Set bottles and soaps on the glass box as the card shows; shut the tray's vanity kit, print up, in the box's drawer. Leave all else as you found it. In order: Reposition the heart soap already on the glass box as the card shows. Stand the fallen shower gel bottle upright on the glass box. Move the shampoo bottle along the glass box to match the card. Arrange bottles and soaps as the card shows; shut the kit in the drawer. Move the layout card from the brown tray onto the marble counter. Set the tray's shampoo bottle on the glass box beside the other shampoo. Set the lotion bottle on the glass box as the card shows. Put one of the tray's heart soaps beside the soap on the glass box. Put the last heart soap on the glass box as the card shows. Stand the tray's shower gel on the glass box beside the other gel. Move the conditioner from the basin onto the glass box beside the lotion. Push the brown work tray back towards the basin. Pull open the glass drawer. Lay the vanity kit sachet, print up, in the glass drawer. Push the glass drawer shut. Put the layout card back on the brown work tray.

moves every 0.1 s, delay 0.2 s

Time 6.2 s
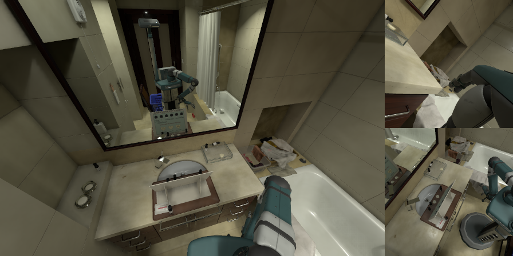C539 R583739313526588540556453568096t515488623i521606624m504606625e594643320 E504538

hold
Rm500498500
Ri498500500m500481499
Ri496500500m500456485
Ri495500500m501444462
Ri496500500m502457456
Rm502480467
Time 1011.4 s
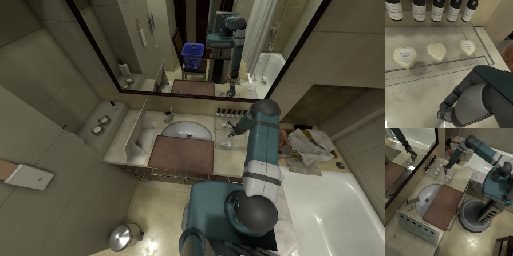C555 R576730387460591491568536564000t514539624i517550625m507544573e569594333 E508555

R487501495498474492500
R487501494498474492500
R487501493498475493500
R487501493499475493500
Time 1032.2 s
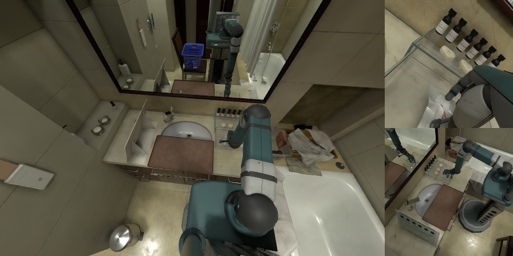C555 R574738388498599514530488594025t517518625i515574626m506543574e566603336 E508555

R501505500494501502500
R501505500496500501500t500496500
R500504500497500501500
R500505499t499498500
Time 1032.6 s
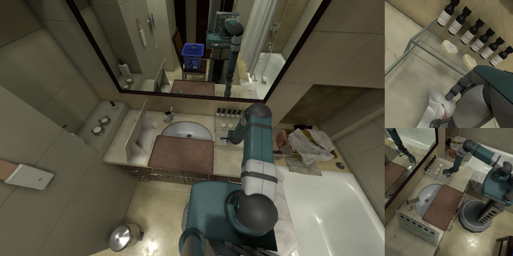C555 R575739388494600504533498595026t517518625i515574626m506543574e567602336 E508555

hold
Rt498501500
hold
Rt498502500i500501500
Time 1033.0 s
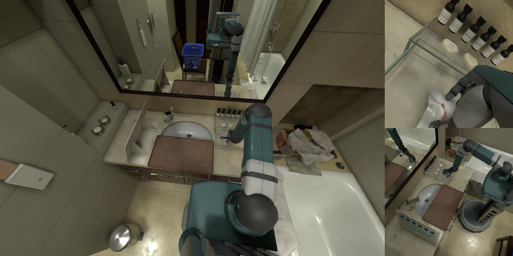C555 R575739388494600503532499595027t517516625i515574625m506543574e567602336 E508555

hold
hold
Rt498502500
hold
hold
Ri500502500
hold
hold
Rt499501500i500502501
hold
hold
Rt500501499
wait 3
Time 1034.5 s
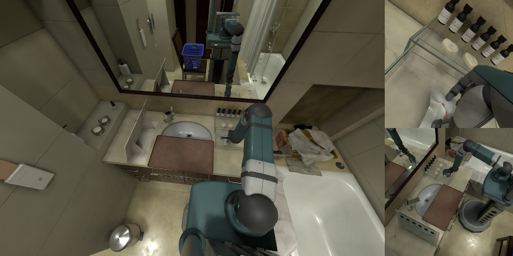C555 R575739388494600503533499595023t515520624i515573625m506543574e567602336 E508555

Ri500503501
Rt500499500
hold
Rt500499501
Rt501499501i501504501
hold
hold
Ri500504500
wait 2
Ri500502500
Ri500501500
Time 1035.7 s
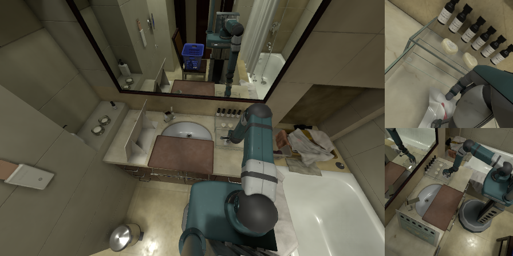C555 R575739388494600502532500595025t515519624i515576626m506543574e567602336 E508555

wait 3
Ri499500500
R501505499
R502505499499500500500t501498500i500502500
R503505498
R502506498t500496500i500504501
Rt499495500
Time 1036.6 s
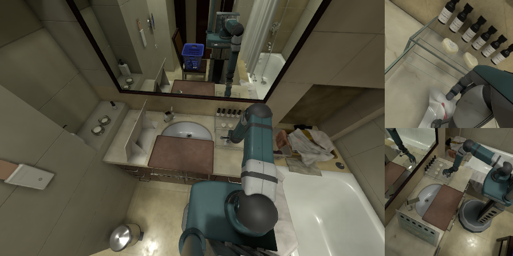C555 R575739388494600502532500595025t516519624i515575625m506543574e567602336 E508555

R500506498t499493500i499506500
R500506497t499494500i499507500
Rt499494500i499508500
Rt499492500i499509500
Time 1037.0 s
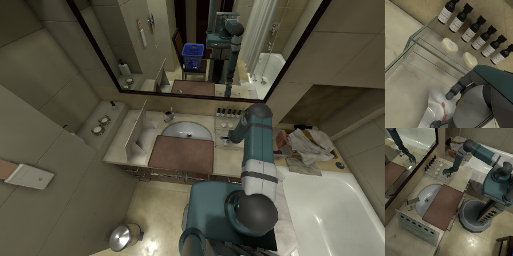C555 R575739387494600502532500595029t516516624i515577625m506543574e567602336 E508555

R500506497t499491500i500509500
Rt499490500i500511500
R500506498i500510500
R500506498t499489500i499512500
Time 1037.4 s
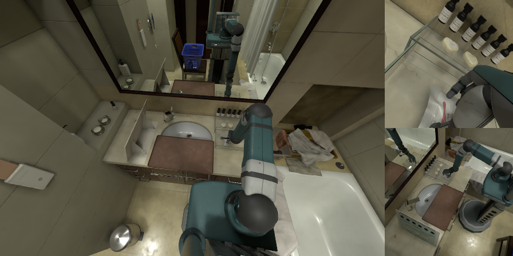C555 R575739387494600502532500595034t515513624i515581625m506543574e567601336 E508555

R500506497
R500506497t499490500i499511500
Rt500490500
R500507498
